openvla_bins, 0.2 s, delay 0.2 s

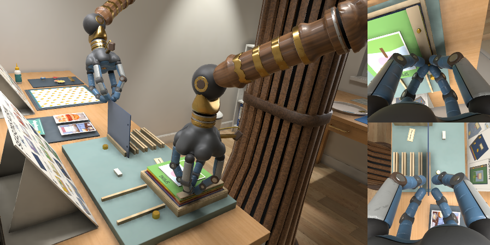R -266 -94 1037, 24 96 -12, -95 26 17, 25, tips 0 -22 179, 23 0 179, 0 22 178, -22 0 179. L 22 169 754, -13 92 36, 91 25 -32, 7, tips 0 15 178, 17 -8 176, 0 -12 173, -13 1 173. Base. Camera 531, 10 -92 -38

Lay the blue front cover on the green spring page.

127 133 130 128 128 128 25 128 131 128 125 128 128 128 125 128 131 128 128 130 116 122 128 127 128 48 128 127 128 127 130 128 128 128 128 129 128 127 128 128 128
